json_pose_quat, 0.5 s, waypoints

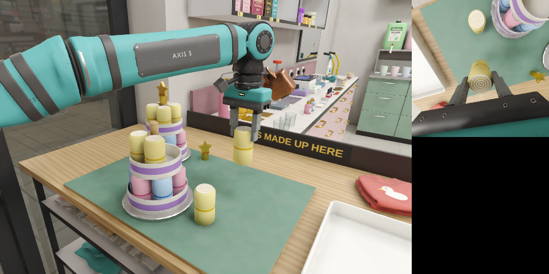R 815 -18 218, 0 0 -100, -26 96 0, 50. Camera 384 -461 446, 53 76 -36, 82 -57 1
{"arm": {"position": [0.815, -0.018, 0.218], "rotation": [0.000, 0.132, -0.991, 0.000], "gripper": 0.050}}

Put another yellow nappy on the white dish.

{"arm": {"position": [0.663, 0.097, 0.314], "rotation": [0.000, 0.128, -0.992, 0.000], "gripper": 0.046}}
